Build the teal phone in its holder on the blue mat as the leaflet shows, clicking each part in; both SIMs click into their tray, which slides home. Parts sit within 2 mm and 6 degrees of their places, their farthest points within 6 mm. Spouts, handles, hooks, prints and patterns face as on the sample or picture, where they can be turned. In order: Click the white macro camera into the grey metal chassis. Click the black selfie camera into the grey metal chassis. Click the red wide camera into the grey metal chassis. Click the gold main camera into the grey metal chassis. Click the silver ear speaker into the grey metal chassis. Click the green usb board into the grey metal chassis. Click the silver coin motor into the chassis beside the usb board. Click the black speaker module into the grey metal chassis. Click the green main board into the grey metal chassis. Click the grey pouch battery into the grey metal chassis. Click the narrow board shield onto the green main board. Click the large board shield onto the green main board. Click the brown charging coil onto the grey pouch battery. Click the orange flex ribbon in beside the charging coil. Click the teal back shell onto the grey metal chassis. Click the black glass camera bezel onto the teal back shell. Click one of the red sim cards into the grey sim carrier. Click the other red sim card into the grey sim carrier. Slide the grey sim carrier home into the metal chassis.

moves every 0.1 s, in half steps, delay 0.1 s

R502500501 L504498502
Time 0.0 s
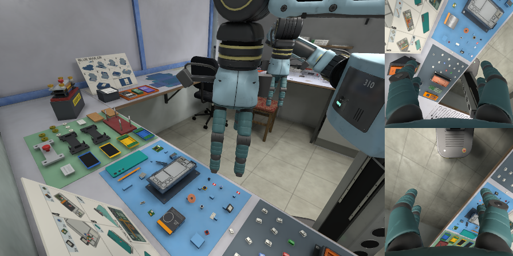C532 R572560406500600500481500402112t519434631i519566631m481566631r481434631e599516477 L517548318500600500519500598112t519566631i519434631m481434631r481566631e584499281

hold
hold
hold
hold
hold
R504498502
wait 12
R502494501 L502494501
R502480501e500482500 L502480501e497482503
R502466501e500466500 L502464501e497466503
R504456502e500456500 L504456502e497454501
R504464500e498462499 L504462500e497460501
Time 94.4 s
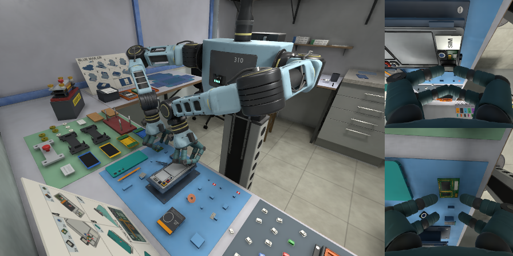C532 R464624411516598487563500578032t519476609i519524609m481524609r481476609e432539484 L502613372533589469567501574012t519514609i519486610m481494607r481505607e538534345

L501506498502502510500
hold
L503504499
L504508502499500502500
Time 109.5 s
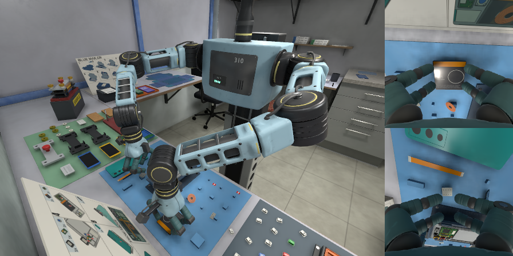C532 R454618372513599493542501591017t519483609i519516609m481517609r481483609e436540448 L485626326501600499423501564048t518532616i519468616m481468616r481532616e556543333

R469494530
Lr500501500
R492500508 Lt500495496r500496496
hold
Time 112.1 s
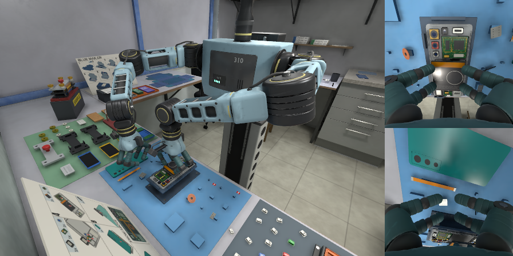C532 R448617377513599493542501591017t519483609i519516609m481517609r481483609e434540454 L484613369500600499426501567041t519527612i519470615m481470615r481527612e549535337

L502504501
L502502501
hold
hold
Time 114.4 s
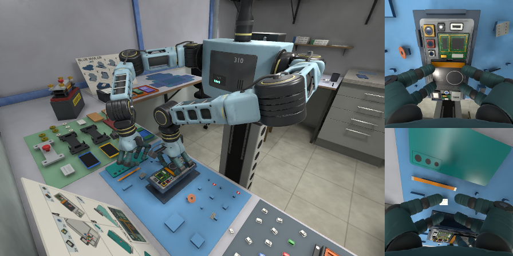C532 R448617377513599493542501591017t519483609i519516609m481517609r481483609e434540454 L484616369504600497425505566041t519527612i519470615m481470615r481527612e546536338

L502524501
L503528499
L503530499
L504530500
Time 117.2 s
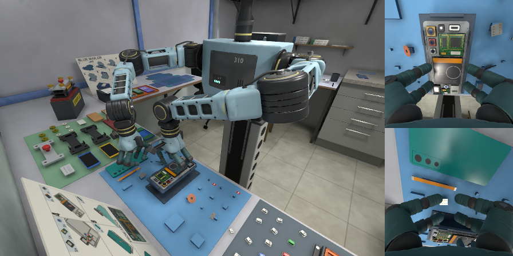C532 R448617377513599493542501591017t519483609i519516609m481517609r481483609e434540454 L484612369504600497425505566053t519534617i519465617m481465618r481534617e547534338

hold
hold
R504492500 L509500495500506500500t500493494i500507494m500507494r500493494
R509486495 L520500485503518499500t500489492i500511492m500511492r500489492
R518480488 L545498457505544498500t500490494i500510493m500510493r500490493
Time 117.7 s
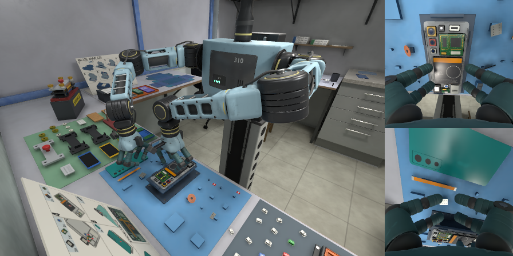C532 R448617377513599493542501591017t519483609i519516609m481517609r481483609e434540454 L484611369504600497426505567049t519532616i519467616m481467616r481533616e547534338

R526480481 L573500429506572496500t500491497i500509496m500508496r500491496
R534490473 L598508401507600494500m500506499r500494499
R537504470 L612518385509618491500t500497499i500504498m500504498r500495498
R537524470 L618532377507628488500t500497500i500504500m500505500r500496500
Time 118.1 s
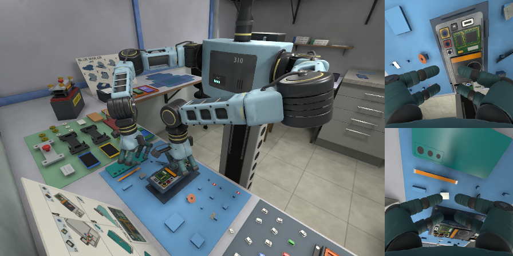C532 R452614374513599493542501591017t519483609i519516609m481517609r481483609e435539450 L495612357505600498459504591024t519519609i519479609m481479610r481520609e563533329

R534536473 L614542376506630487500t500497499i500504498m500505498r500496498e600502472
R527538479e516514463 L605548382502624486500t500498500i500503500m500503500r500498500
R516532488500500500500 L593546394499610487500t500497498i500504498m500504497r500496498
R510522493 L567538423498582490500t500500501i500500501m500500501r500500501
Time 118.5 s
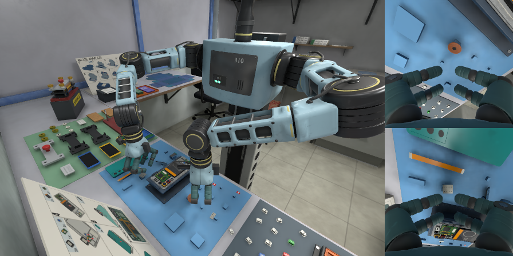C532 R457620369513599494542500591017t519483609i519516609m481517609r481483609e437541444 L513619337510599496529501596017t519516609i519483608m481484608r481517608e578534325

R504514500 L543526451499554493500t500501501m500499501
L521516477
R501504503 L508510492
L503508499
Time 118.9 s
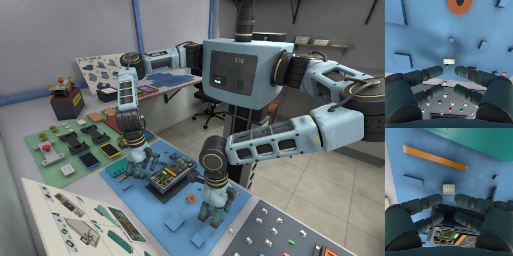C532 R458622369513599494542500591017t519483609i519516609m481517609r481483609e438542443 L520623329511599492556500583017t519517609i519483609m481484609r481516609e582534325

hold
hold
L501500503
hold
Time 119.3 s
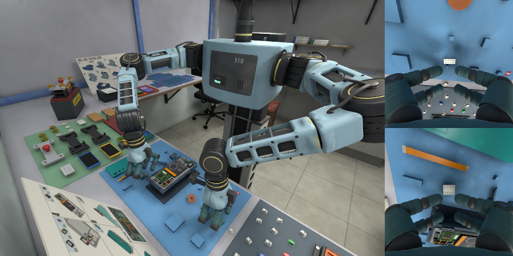C532 R458622369513599493542501591017t519483609i519516609m481517609r481483609e438542443 L521624328512599492556500583018t519517609i519483609m481483609r481517609e582535325

hold
hold
R499500502
R498500504 L499500502
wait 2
L500498504
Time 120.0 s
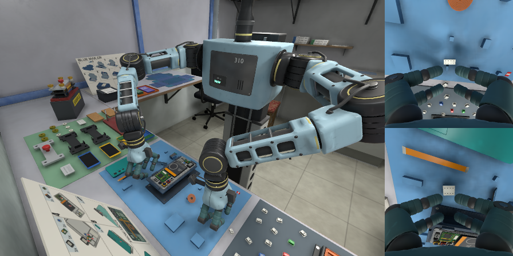C532 R458623369513599493542501591017t519483609i519516609m481517609r481483609e438542444 L520624328512599492556500583018t519517609i519483609m481483609r481517609e582535325

hold
L501498503
hold
R501496503 L502504501
R501490503 L501512503
R494480508 L503518503
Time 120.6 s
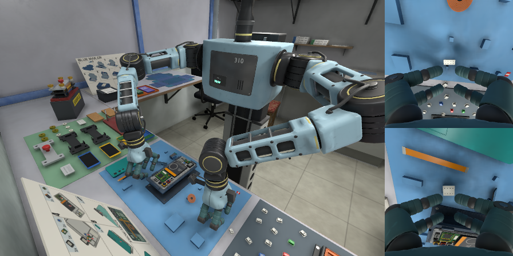C532 R458622369513599493542501591017t519483609i519516609m481517609r481483609e438542444 L520625329512599492556500583018t519517609i519483609m481483609r481517609e581535325

R481472518 L501520503
R467470529 L501518503
R458476540 L501514503
R457484542 L501508503
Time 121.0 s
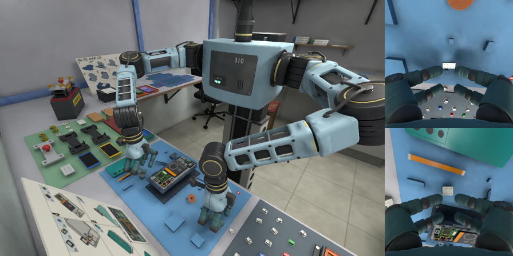C532 R455619371512599493542501591017t519483609i519516609m481517609r481483609e436540447 L520628329512599492556500583018t519517609i519483609m481483609r481517609e581536325

R462492536
R476496524 Lt500495500i500505500m500505500r500495500
R487498514
Lt500495500i500505500m500505500r500495500
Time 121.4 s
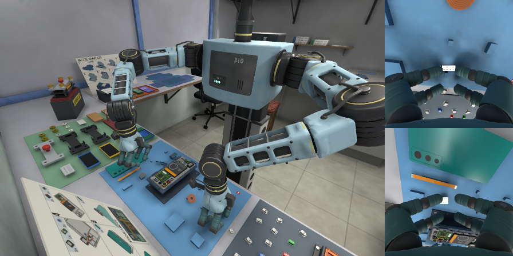C532 R449617377513599493542501591017t519483609i519516609m481517609r481483609e434539453 L520629329512599492556500583016t519516609i519484609m481484609r481516609e580537325

Lt500497500m500505500r500495500
Lt500500499i500500499m500505500r500495500
Li500500499m500505500r500495500
Lm500505500r500495500
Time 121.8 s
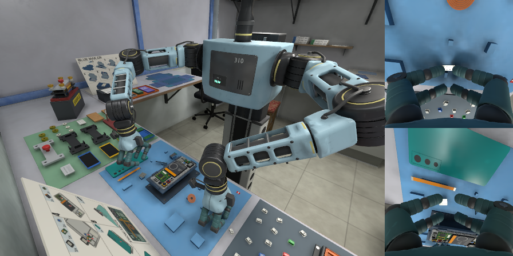C532 R448617377513599493542501591017t519483609i519516609m481517609r481483609e434539454 L520629329512599492556500583011t519513610i519486610m481490609r481509609e581537325

Lt500498499i500502499m500501499r500499499
Lt500496498i500506497m500503497r500497497
Lt500494497i500509495m500506495r500494495
L501498503t500494496i500510494m500506495r500494495
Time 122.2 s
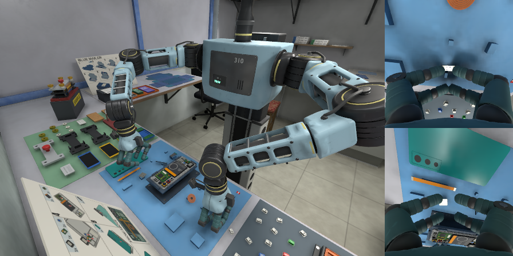C532 R448617377513599493542501591017t519483609i519516609m481517609r481483609e434539454 L520629329512599492556500583011t519513609i519486609m481493609r481507609e580537325

L499496502
L498494504
L498490504
L498480505
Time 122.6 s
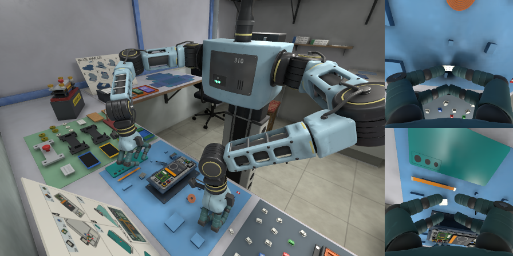C532 R448617377513599493542501591017t519483609i519516609m481517609r481483609e434539454 L520628329512599492556500583011t519513609i519486610m481494608r481506607e580537325

L495466507
L477454516500504500500
L451448533500506500500
L420444552500508500500
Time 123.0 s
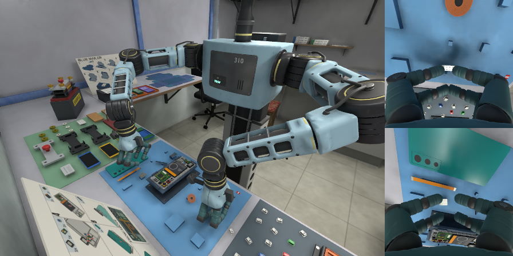C532 R448617377513599493542501591017t519483609i519516609m481517609r481483609e434539454 L518623330512599492557500582011t519512609i519486610m481494608r481506607e579534325

L394446567500510500500
L380454578500512500500
L374468582502512501500
L379480582501512503500e381506552
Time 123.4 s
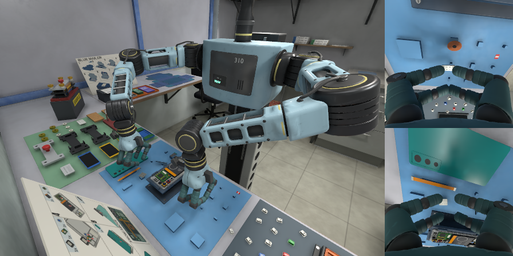C532 R448617377513599494542501591017t519483609i519516609m481517609r481483609e434539454 L501615341512599491562500579011t519512609i519486610m481494608r481506607e562533329

L385490576501510503500e389510558
L406494564499510502500
L435498543
L465502526499504502500
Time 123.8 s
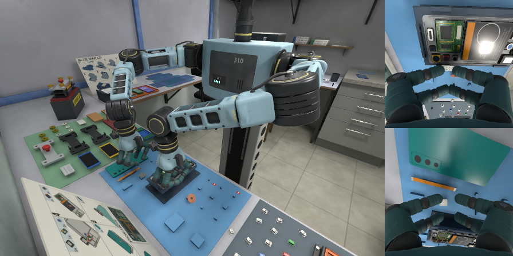C532 R448617377513599493542501591017t519483609i519516609m481517609r481483609e434539454 L483613353511599491566499575011t519512609i519486610m481494608r481506607e546535338

L486504511
L497506503
hold
L503504499
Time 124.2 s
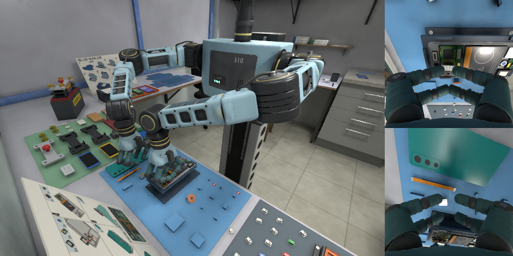C532 R448617377513599493542501591017t519483609i519516609m481517609r481483609e434539454 L480614355511599491567500574011t519512609i519486610m481494608r481506607e544535340

hold
hold
hold
hold
hold
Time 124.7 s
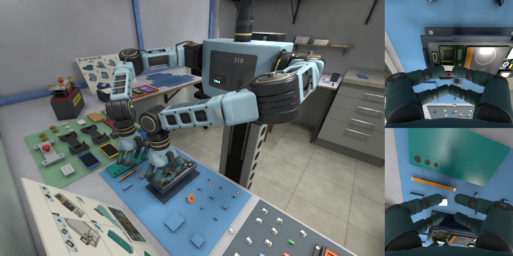C532 R448617377513599493542501591017t519483609i519516609m481517609r481483609e434539454 L480614355510599491567500574011t519512609i519486610m481494608r481506607e545536340

R503498499
L504498500
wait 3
Lt500495497i500510492
hold
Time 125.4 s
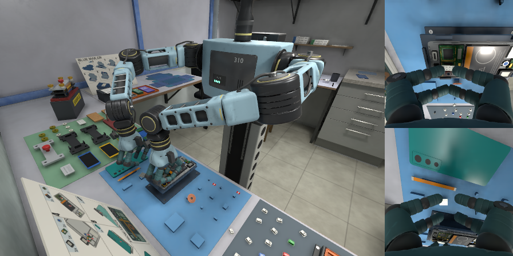C532 R448617377513599493542501591017t519483609i519516609m481517609r481483609e434539454 L480614354510599491567500574011t519512609i519486610m481494608r481506607e545535340

hold
L502502501498498499500
L504506502496494498500
L504508502495494498500
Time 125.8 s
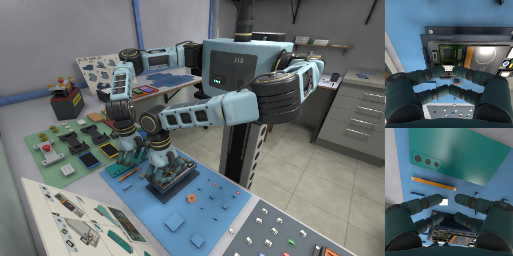C532 R448617377513599493542501591017t519483609i519516609m481517609r481483609e434539454 L480615355511599490566500575011t519513609i519486609m481494608r481506607e544536340

L504508502
hold
L502504501t500495497i500507495m500504497r500496497
Lt500498499i500503498m500501499r500499499
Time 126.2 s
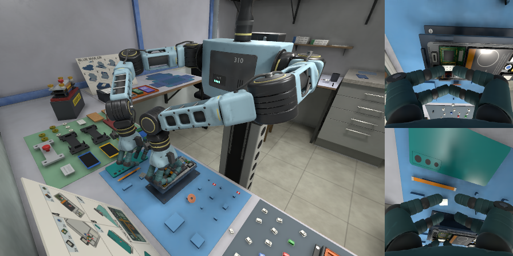C532 R448617377513599493542501591017t519483609i519516609m481517609r481483609e434539454 L480616355512599488565501576011t519513609i519486609m481494608r481506607e544536341

L503500499500498500500t500501500i500499500m500499500r500501500
Lt500504500i500497500m500497500r500503500
Lt500506500i500494500m500495500r500505500
Lt500503500i500497500m500492500r500508500
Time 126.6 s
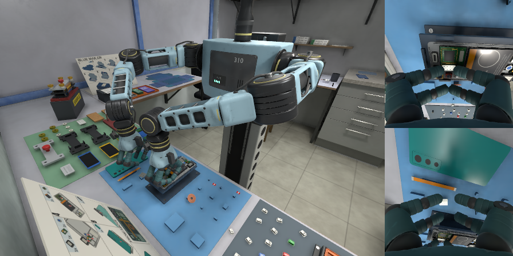C532 R448617377513599493542501591017t519483609i519516609m481517609r481483609e434539454 L480616354512599489564501577015t519515609i519485609m481492608r481508608e543536341

Li500499500m500493501r500508501
Li500501500m500495501
Lm500497501
L504498502
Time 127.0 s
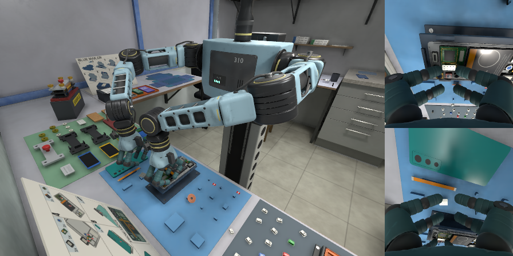C532 R448617377513599493542501591017t519483609i519516609m481517609r481483609e434539454 L480616354512599489564501577019t519517609i519483609m481484609r481516609e544536341

L504494502
L504492502
L502490501501500503500t500495500i500505500m500505500r500495501
L503496499510500511500
L503502499518500519500t500499500i500501500m500501500r500499500
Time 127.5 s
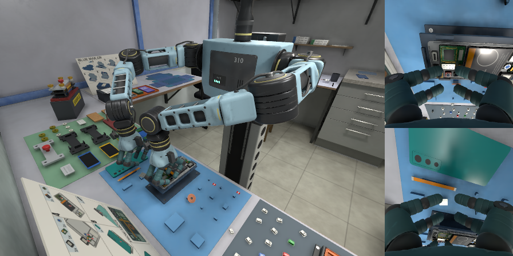C532 R448617377513599493542501591017t519483609i519516609m481517609r481483609e434539454 L480615355512599489564501577016t519516609i519484609m481484609r481516609e544536340

L503504497518500519500t500498498i500503498m500503498r500497498
R504498500 L503504497t500499500i500501500m500501500r500499500
L503510499t500497498i500503498m500503498r500496498
L502518501t500496498i500505497m500505497r500494497
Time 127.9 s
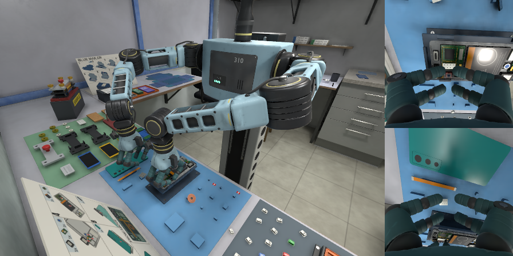C532 R448617377513599493542501591017t519483609i519516609m481517609r481483609e434539454 L480616354503600497564500577009t519512609i519488608m481488608r481512609e549537336

L502524501t500500501i500501501m500500501r500500501
L502526501i500499502
L504526502r500503502
L503528499i500497504
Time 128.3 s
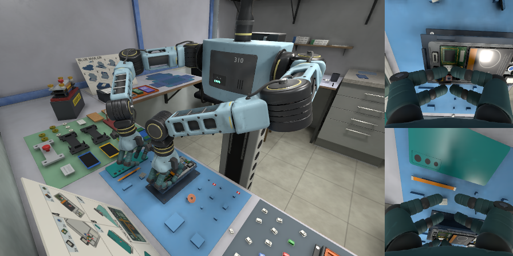C532 R449617377513599493542501591017t519483609i519516609m481517609r481483609e434539453 L480618354502600498564500577003t519510607i519491606m481490608r481510608e549538337

Lt500503504i500497505
L503524499t500504505i500496506
L503514499t500504506i500496507m500499501
L503504499i500495507
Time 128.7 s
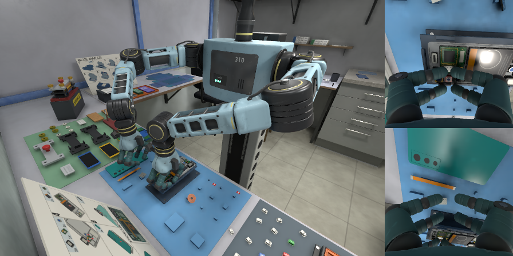C532 R449617377513599493542501591017t519483609i519516609m481517609r481483609e434539453 L480618354501600498564501577003t519510605i519490605m481489608r481511609e549539336

L503494499t500505507i500495508
R501500498 L504484500t500505507i500494508
R510500493 L504478500t500505506
R522502486 L509476500t500510504i500488505m500494500r500506500
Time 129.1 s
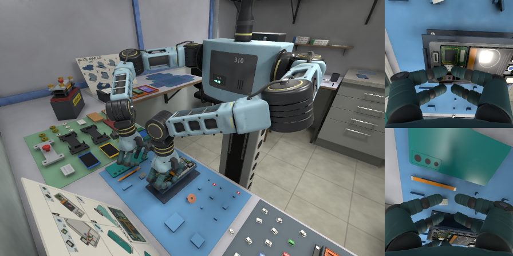C532 R448617377513599493542500591017t519483609i519516609m481517609r481483609e434539453 L480616354502600498564500577008t519512611i519488611m481489609r481511609e550537336

R539510471 L526474490502502501500t500512501i500489500m500491500r500509500
R550518461 L549478478503502503500t500506497i500494497
R548522460 L576496461506504507500t500500496i500499496
R541520468 L595516453506504507500i500501497
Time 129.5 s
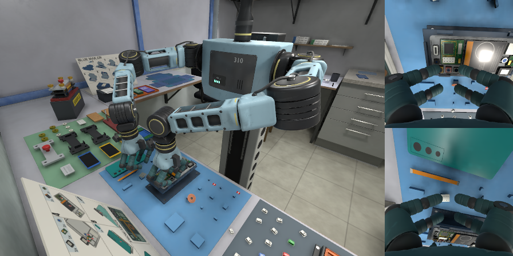C532 R454619372513599494542500591017t519483609i519516609m481517609r481483609e436541447 L484613352501600499565500576028t519522611i519478612m481481609r481519609e557535332

R526516481 L604538448508504508500i500501498
R513510490 L603550449508504508500e603516469
R505508498 L581550459507502505500e579512480
L558542473e555512489
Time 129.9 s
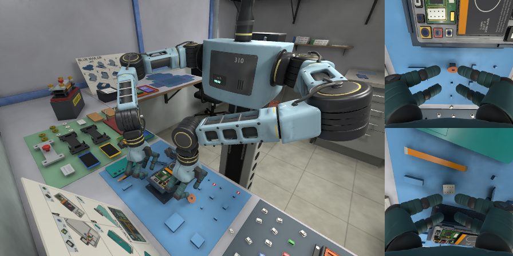C532 R458622369513599494542500591017t519483609i519516609m481517609r481483609e438542444 L498617345497600502566501575025t519521609i519480609m481480609r481520609e570536327

R501504503 L530528487502500501500e526514496
L513516495e512510499
L504510500e500504500
hold
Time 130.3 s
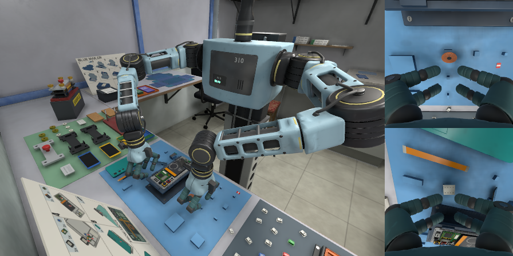C532 R458623369513599494542501591017t519483609i519516609m481517609r481483609e438543444 L505623341495600504567500574025t519521609i519480609m481480609r481520609e577538325

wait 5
L499500502
R500500504
hold
hold
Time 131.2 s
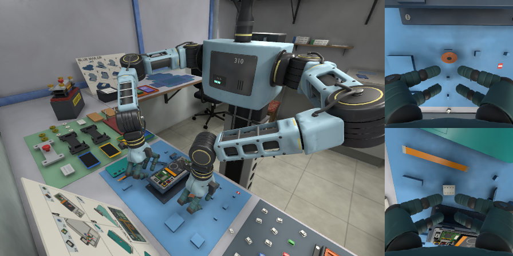C532 R458622369513599493542501591017t519483609i519516609m481517609r481483609e438543444 L505624341495600504567500574025t519521609i519480609m481480609r481520609e577538325

hold
hold
R502508501 L501494503
R501516503502500501500 L502488501
R501522503 L508478497
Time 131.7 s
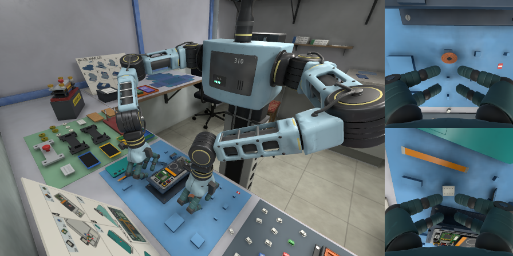C532 R458624369513599494542500591017t519483609i519516609m481517609r481483609e438543444 L505624341495600504567500574025t519521609i519480609m481480609r481520609e577538325

R499520502 L513474490
R499516502 L520478485
R502510501 L523486482
R501506503 L523492484
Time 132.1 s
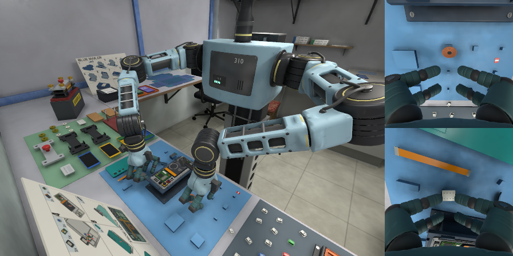C532 R458627369512599494542500591017t519483609i519516609m481517609r481483609e438545443 L508620339495600504567500574025t519521609i519480609m481480609r481520609e581536325

L518496488
R501500503 L511498494
hold
hold
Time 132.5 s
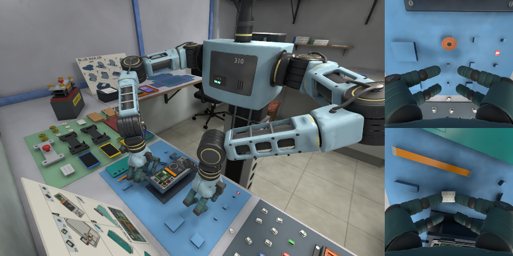C532 R458627369512599494542500591017t519483609i519516609m481517609r481483609e438545443 L510620337495600504567500574025t519521609i519480609m481480609r481520609e583536325

Rt500505500i500495500m500495500r500505500
hold
Rt500505500i500495500r500505500
Rt500501500i500499500m500495500r500505500
Rt500500499m500495500r500505500
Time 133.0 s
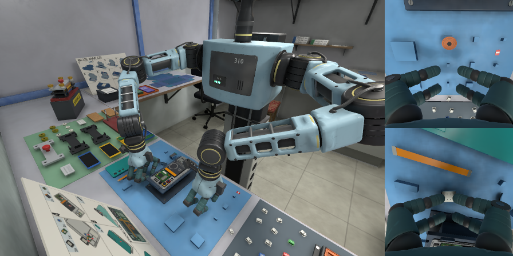C532 R458627369512599494542500591011t519487610i519514610m481512609r481488609e438545443 L510620337495600504567500574025t519521609i519480609m481480609r481520609e583536325

Rr500505500
Rm500495500r500505500
Rm500499500r500500499
Rt500503499i500495497m500498498r500502498
